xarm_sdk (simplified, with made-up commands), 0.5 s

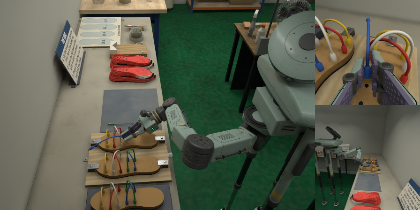R 762 -103 81, 86 29 -42, 33 -94 1, 10. Base. Camera 736 752 1027, -9 -74 -66, -99 10 3
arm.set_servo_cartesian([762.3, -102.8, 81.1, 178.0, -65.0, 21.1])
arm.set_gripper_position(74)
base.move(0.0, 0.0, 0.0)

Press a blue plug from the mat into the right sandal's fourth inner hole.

arm.set_servo_cartesian([758.6, -103.3, 69.9, 178.0, -65.0, 21.0])
arm.set_gripper_position(0)
base.move(0.0, -0.1, 0.0)
